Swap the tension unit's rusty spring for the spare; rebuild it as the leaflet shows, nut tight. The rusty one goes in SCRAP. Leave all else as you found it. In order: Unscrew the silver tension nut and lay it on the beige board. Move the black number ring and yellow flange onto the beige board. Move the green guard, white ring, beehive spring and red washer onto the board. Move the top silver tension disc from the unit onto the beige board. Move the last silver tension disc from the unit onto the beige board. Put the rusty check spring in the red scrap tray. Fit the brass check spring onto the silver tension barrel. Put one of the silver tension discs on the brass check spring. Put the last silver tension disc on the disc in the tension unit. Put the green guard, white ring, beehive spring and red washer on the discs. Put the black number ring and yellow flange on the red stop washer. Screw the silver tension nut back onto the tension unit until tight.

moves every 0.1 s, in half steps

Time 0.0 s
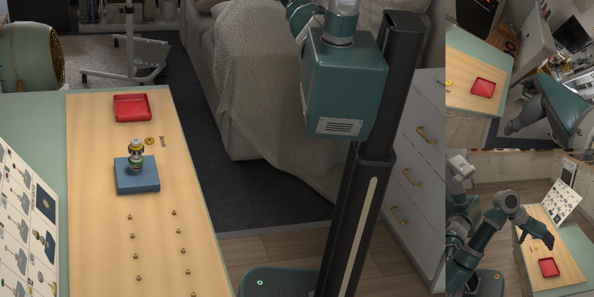C535 R475642625500600500400500502096t515488623i521606624m504606625r487607622l472604602e544638678

R502498498
hold
Ri501500500r500489501l500498501
Ri502500500m501500500r500458494l502476507
Rm502500500r502436467l506446496
Rm502500500r503447447l507438468
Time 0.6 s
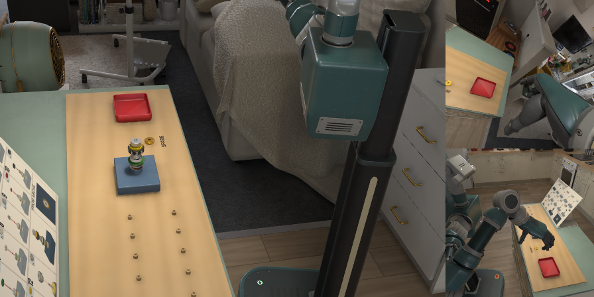C535 R475642625500600499400500502096t515488623i523605624m505606625r488565615l474579609e544638678

Ri501500500r502475452l504460454
hold
Rl501500485
Rr500500498l501500497
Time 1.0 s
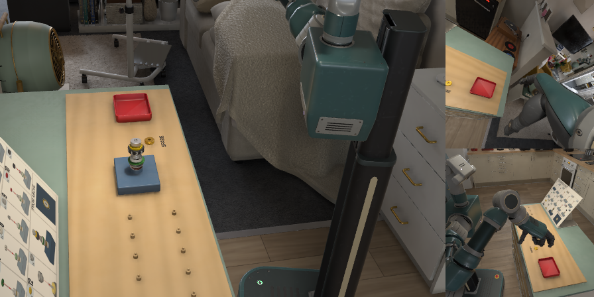C535 R475642625500600499400500502096t515488623i524605624m506606625r490540567l478539563e544638678

Rl501500498 B500505504
B500518513
Rl500500498 B499534525
Rl500500498 B498547534
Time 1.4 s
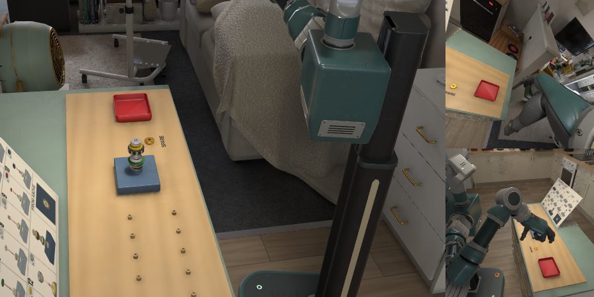C535 R472642615500600499400500499096t515488623i524605624m506606625r490540567l479539562e539637669

B497553538
B497551536
B498541529
B499524518
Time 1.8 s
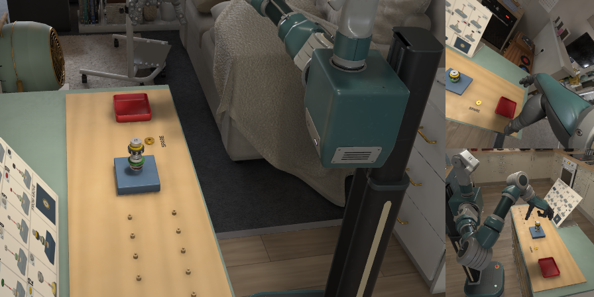C535 R469642579500600500401500488096t515488623i524605624m506606625r490540567l478539560e529638643

hold
R502502508
hold
hold
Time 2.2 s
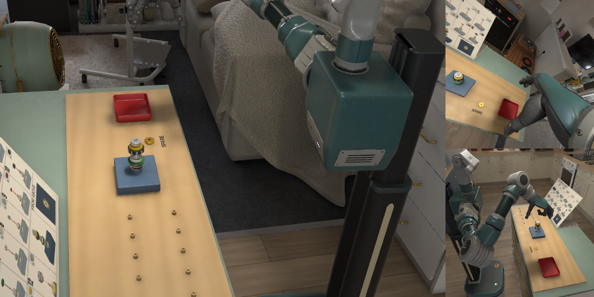C535 R468642579500600499401500487096t515488623i524605624m506606625r490540567l478539560e529638641

hold
hold
hold
hold
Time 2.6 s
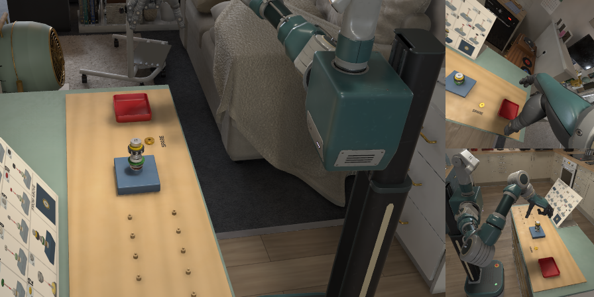C535 R468642577500600500401500487096t515488623i524605624m506606625r490540567l478539560e528638640

R500512490500512500500t500502500i500496501m500498500
R499524474500528500500t500507501i500490501m500493500
R494534450502546500500t500511501i500486501m500488500
R490536434502558500500t500515501i500488500m500488500
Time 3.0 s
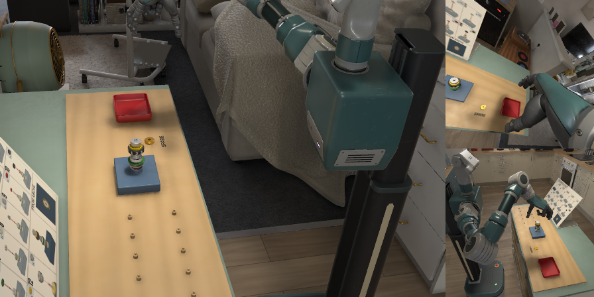C535 R467647572500600500400500507088t515494624i524595626m506600625r490540567l478539560e524636637

R489536422500564500500t500512501i500489500m500488500e433454431
R489536418500568500500t500511500i500489500m500488500e439434420
R489534418500570502500t500512500i500489500m500488500e448420406
R489534420500570502500t500511500i500489500m500488500e456418394
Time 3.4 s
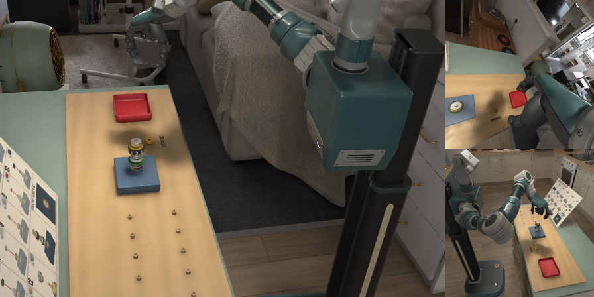C535 R464655555500600500415500553059t515509625i524581626m506585625r490540567l478539560e510622619

R489534422500570500500t500511500i500495500m500488500e464422383
R489536422500568500500t500508500i500495500m500495500e473430373
R489540422500568500500t500502500i500497500m500495500e479440367
R491542424500568500500i500499500m500499500e485454365
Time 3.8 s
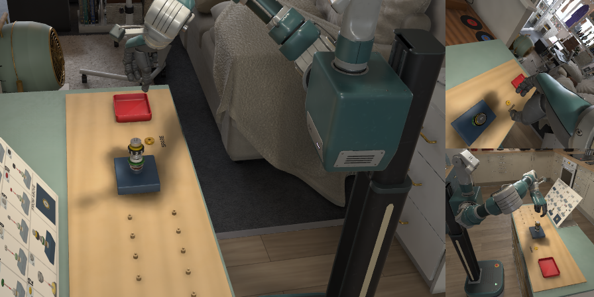C535 R461663539500600500452500588040t515520625i524574626m506575625r490540567l478539560e504607593

R491548430500568500500t500507499i500495499m500494499r500501499l501500499e487472367
R490552436500566502500t500502500i500499500m500499500e478504385
R492550450500558502500t500507499i500496499m500497499r500500499e473530417
R495548466500548500500t500498500i500501500m500502500r500500501e474538445
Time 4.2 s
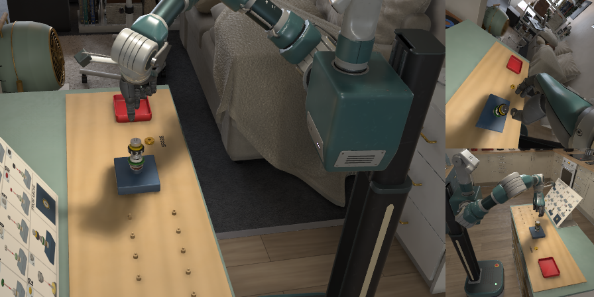C535 R459673526500600500497500600034t515523624i524572625m506571625r490540566l479539559e500606568

R501538482500534500500
R502526492500522500500
R504514496498512500500
R502508498498506500500
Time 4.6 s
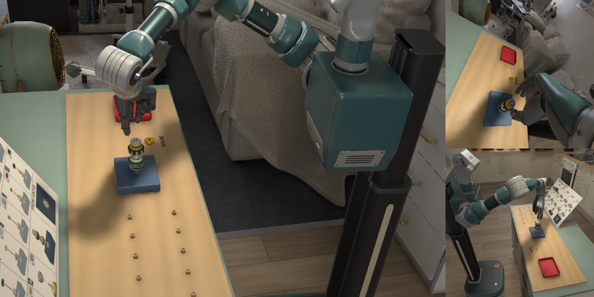C535 R458680523500600500517500599036t515521624i524572625m506573625r490540567l479539559e497611564

hold
R502500498
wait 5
R504498498
hold
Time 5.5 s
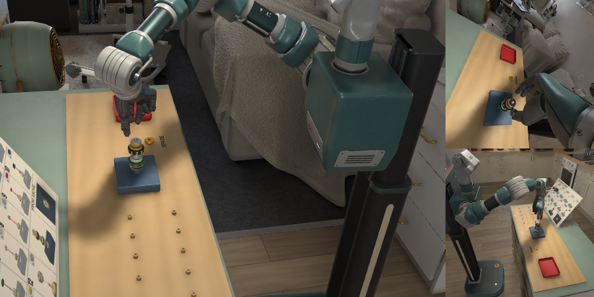C535 R458680523500600500517500598036t515521624i524572625m506573625r490540567l479539559e497611564

hold
hold
R510514504
R516532511502500500500
R516546511
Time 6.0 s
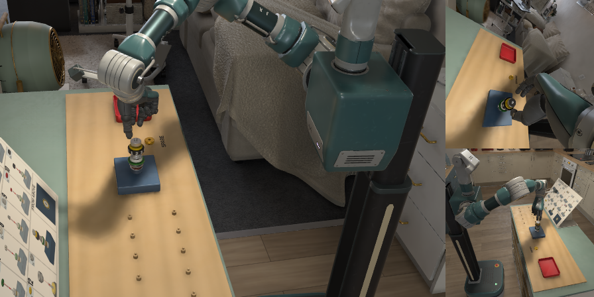C535 R460683524500600500517500598036t515521624i524572625m506573625r490540567l479539559e496612565

R510550506
R506540502
R504524500
R502510498
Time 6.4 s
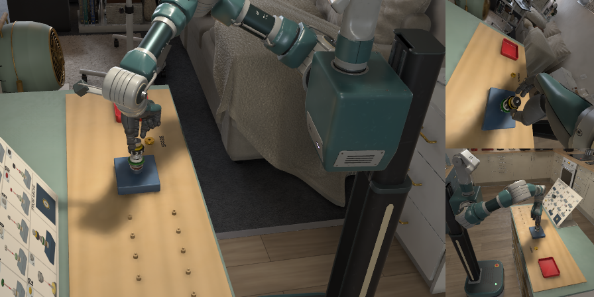C535 R461692525500600500517500598036t515521624i524572625m506573625r490540567l479539559e494615566

hold
hold
Rt500503500i500498500m500498500
Rt500505500i500496500m500496500
hold
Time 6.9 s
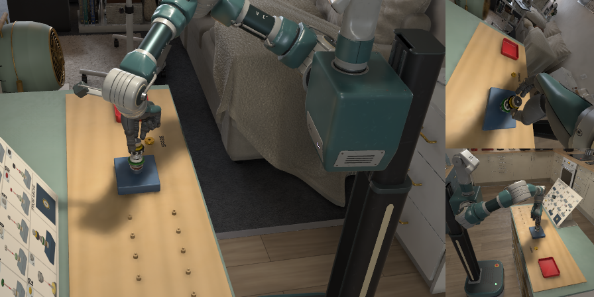C535 R461692525500600500517500598032t515523624i524570625m506571625r490540567l479539559e494616566

Rt500504500i500496500m500496500
Rt500504500i500496500m500496500
Ri500496500m500496500
Rt500504500i500496500m500496500
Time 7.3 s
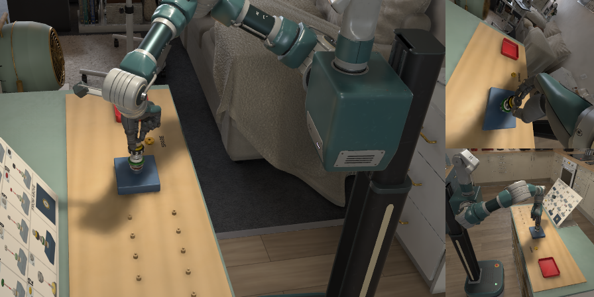C535 R461692525500600500517500598023t515528624i524565625m506566625r490540567l479539559e494616566

Rt500504500i500496500m500496500
Rt500504500i500498500m500496500
Rt499500500i500499500m500501500
Rt500508498i499496499m500498499r500500498
Rt501516495i499492498m500494497r500500497l500500498
Rt502521492i498490496m500490496
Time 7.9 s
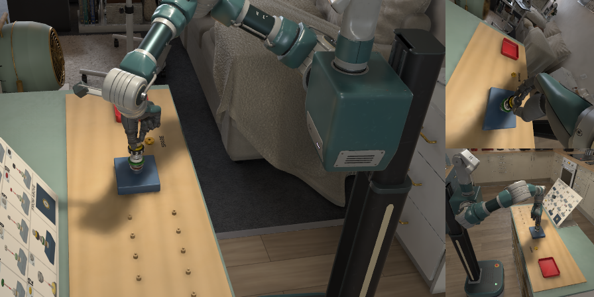C535 R461692525500600500517500598017t515531624i524563625m506563625r490540565l479539558e494616566

Rt502520493r500500497l501500497
Rt502520493i498489496m500490496r500500497
Rl501501497
Rr500500497
R504498498500492502500i498490497l500500498
R504498500500452500500r500501497l500500498
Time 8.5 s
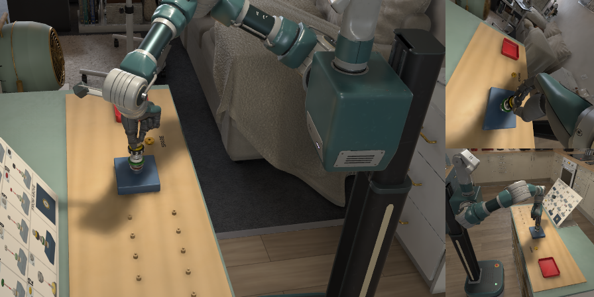C535 R461692525500600500515500599016t515532624i524563625m506562624r490540560l479540554e494615566

R504498500500406500500e517472533
R504498500500382500500
R502498500500378500500m500492497r500501498l500501498
R502498498500378500500e521484585
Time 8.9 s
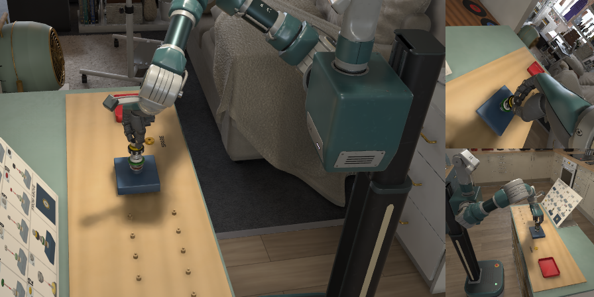C535 R461692526500600500442500581016t516531624i523563625m506562624r490541558l479540552e498610577

R502498498498378500500
R502498498498378500500r499501499l500501499
R502498498498380500500e530524617
R504498498500386500500
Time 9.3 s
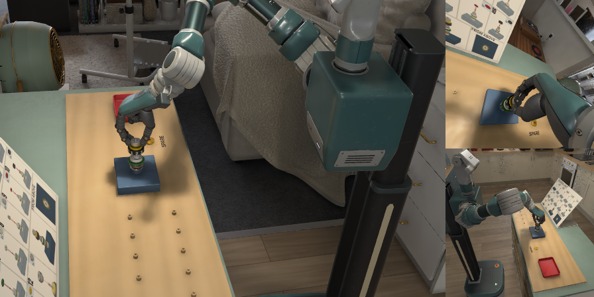C535 R461692526501600500400501506016t516532624i523563625m506562625r490542556l478541551e503612599

R504498498500394500500
R502498498498406500500
R502496498496418500500e518534553
R502496498498426500500
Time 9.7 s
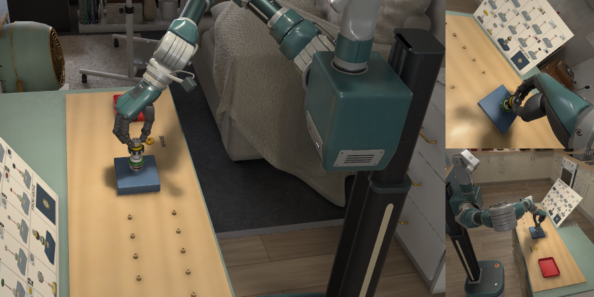C535 R461692526500600501420501440016t516532624i523563625m506562625r490542556l478542551e508619614

R502496498498436500500t500513496i499493498m500494498e499554536
R502496498498458500500t500503499i500498499m500498499
R502498498498480500500t500499500i500501500m500501500
R504498496t500499500i500501500m500501500
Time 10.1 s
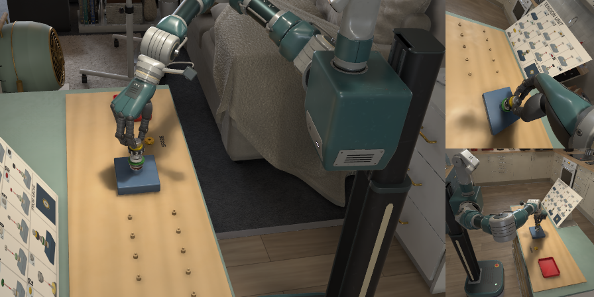C535 R461692526500600500444500417018t516530624i524564625m506563625r490542556l478542551e508626619

Rt500499500i500502500m500502500
Rt500498500i500503500m500502500
Rt500494500i500506500m500506500r500500502l500499501
Rt500494500i500504500m500506500r500499504l501498505
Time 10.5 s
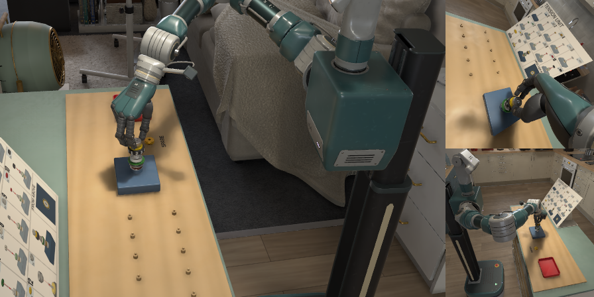C535 R461692526500600500444500417024t516528624i524567625m506567625r490542557l478541551e508626619

Ri500503500m500504500l500499504
Rt499498500r500498506l501498504
R502500498500522500500l500499504
R502500498502550500500r500499505l501499504e498492494
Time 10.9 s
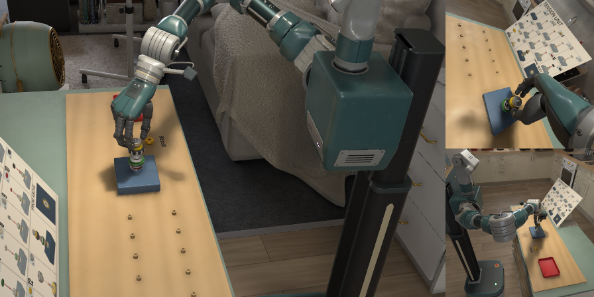C535 R461692526500600500440500420032t515523624i524570625m506571625r490540563l478539556e508625619

R504498496502568500500r500500502l500501503e486514491
R502498498500578500500r500500502l501500502e479518483
R500500498500590500500
R502500496500600502500
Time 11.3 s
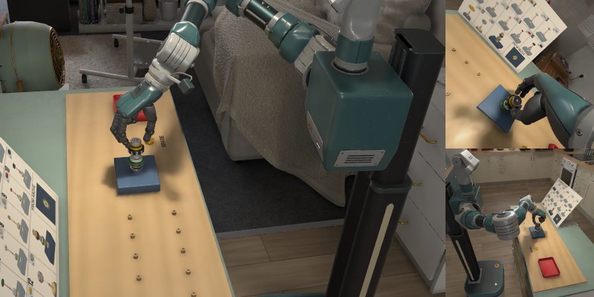C535 R461692526501600500406501465033t515523624i524570625m506571625r490540566l479539560e504626614

R502500494502610502500
R502500496502618500500
R502500498502622500500e464478387
R502500498502622500500
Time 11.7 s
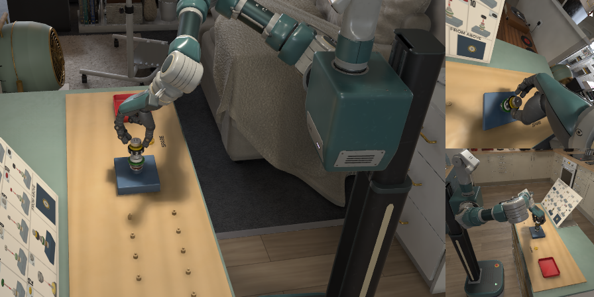C535 R461692526500600499412500547033t515523624i524570625m506571625r490540566l479539560e496621593

R502500498502622498500e480486393
R504500498502622498500e494474396
R504498498502622498500e497482410
R502498498502622500500
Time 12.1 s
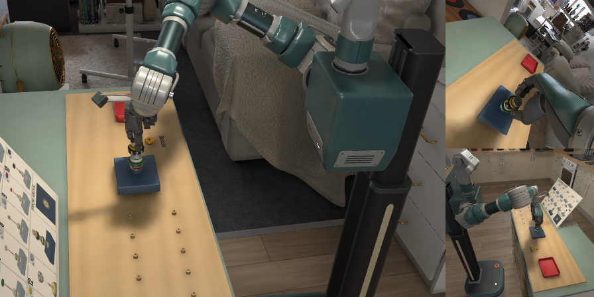C535 R461692525499600500481500598033t515523624i524570625m506571625r490540566l479539560e493617573

R502500498502622500500
R502500500500622498500
R502500498500622500500e488530494
R502500500500620500500
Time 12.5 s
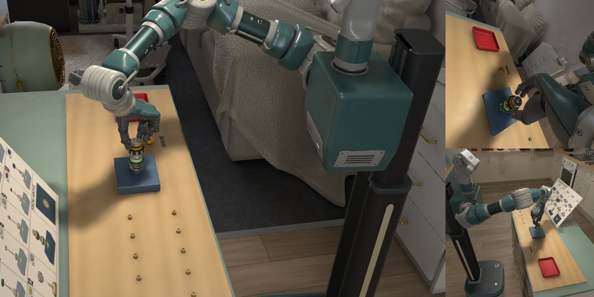C535 R461692526500600500565500576033t515523624i524570625m506571625r490540566l479539560e490624567

R502498498500620500500
R502498500500622500500
R502500500500622502500
R502500500500620502500t500503500i500498500m500497500
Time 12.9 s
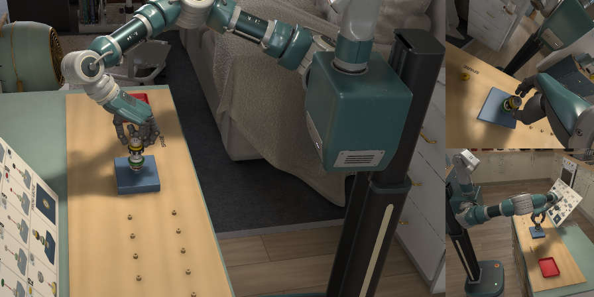C535 R461692526500600501600500497033t515523624i524570625m506571625r490540566l479539560e490627578

R502498500498620502500t500508500i500492500m500491500
R504498500498614502500t500505500i500496500m500495500
R504498500498572500500t500504500i500495500m500495500
R502498498498528500500t500504500i500495500m500500499
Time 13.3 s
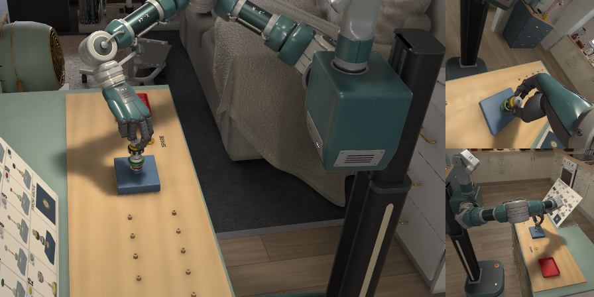C535 R461692526500600501571500430021t515529624i524565625m506565626r490540566l479539560e495624595

hold
Rt500500499i499500500m500499500
Rt500505498i499498498m500496499r500500499l500501499
Rt501511497i499495498m500494499r500500497l500500498
Rt501514496i499492497m500493497l501500497
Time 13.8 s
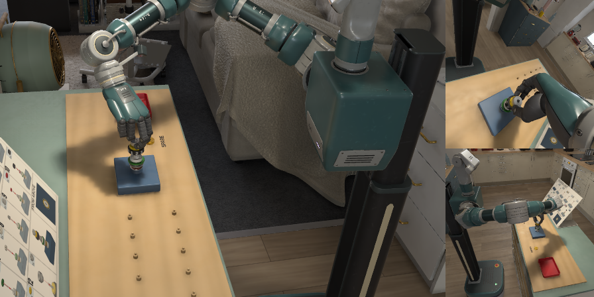C535 R460692526500600500570500428017t515531624i524564625m506563625r490540564l479539558e495624596

R504498498500492502500t501508498i499494499m500496499r500500497l501500497
R504498498500450502500r500500497
R502500498500406500500r500500497l501500497e469520421
R502500496502384498500m500496498r500500497l500500498
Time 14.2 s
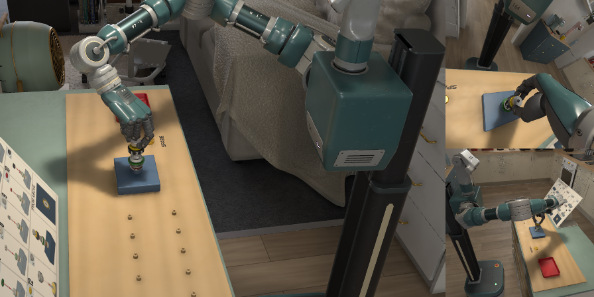C535 R460692526500600500594500467017t516531624i524563625m506563625r490540561l479539555e492626588

R502500496502380500500
R502500498500378500500t499510497i499494498m500496498r500501497l500500498
R504500498500378500500t499511497i499493498m500495498l500501498e497496434
R504500498502380500500t499512496
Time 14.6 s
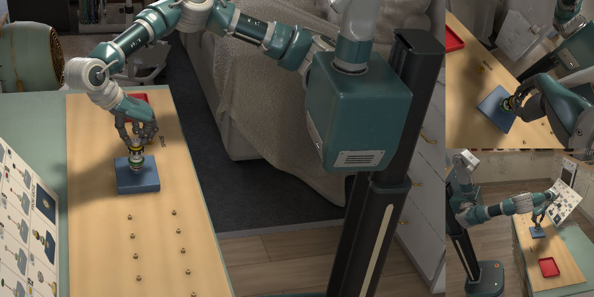C535 R461692525500600499585500552016t516531624i524563625m506562625r490540558l479540553e489627572

R504498498502380500500t499512497r500501498l500501499
R502500498502380500500l500501499e511474486
R502500500500378502500r500501499
R504498500500378502500
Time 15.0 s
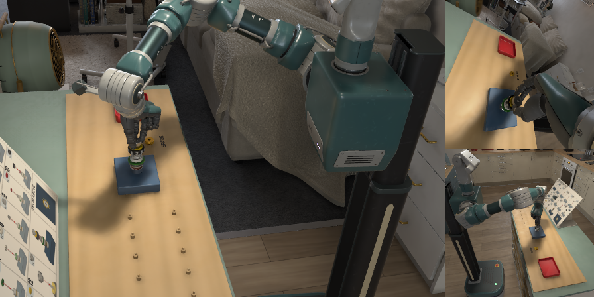C535 R461692525500600500513500599016t516531624i524563625m506562625r490541557l478541552e491622569

R504498500500380500500e517470539
R502500500500380500500r500502499l500501499
R502500500500380500500
R502498500500380500500e521488585
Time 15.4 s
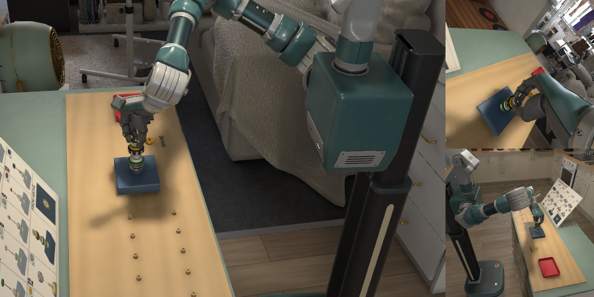C535 R461692526500600500431500573016t515531624i524562625m506562625r490543556l478542551e495617581

R502498500500380500500
R504500500500380500500
R504498500500382500500e534528611
R502498498498388500500
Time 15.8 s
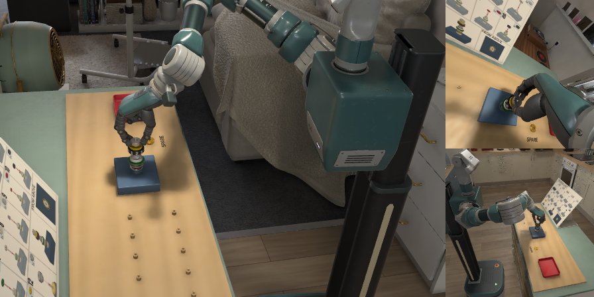C535 R461692526500600501400500494016t516531624i524563625m506562625r490543556l478542551e501619602

R502500500498396500500e539526586
R502498500498406500500
R502498498498418500500
R500498498498426498500
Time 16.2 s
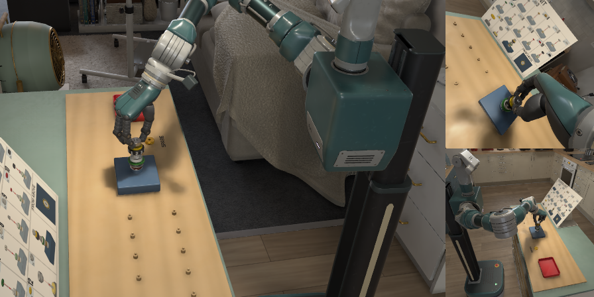C535 R461692526500600501425501434016t515532624i524563625m506563625r490543556l478542551e507624616

R500498498498438500500t500507498i499495499m500497499e505526522
R502498498498460500500t500501500i500499500m500499500
R502498498498482500500t500499500i500501500m500501500
R502500498500494500500t500499500i500502500m500502500
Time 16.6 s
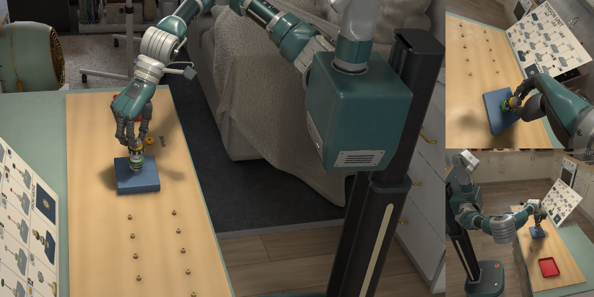C535 R461692526500600500444500417019t516530625i525564626m506564625r490543556l478542551e507628619

Rt500499500i500503500m500503500
Rt500498500i500503500m500503500
Rt500494500i500505500m500506500r500498502l500499502
Rm500504500r500499504l500499503
Ri499503500m500503500r500498507l501498506
